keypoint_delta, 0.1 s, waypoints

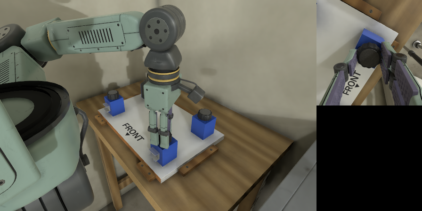R 8 310 354, 0 100 0, -42 0 -91, 38. Base. Camera 410, -1 54 84, 100 2 0

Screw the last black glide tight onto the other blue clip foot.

R500500500525499456476499544 B500500500
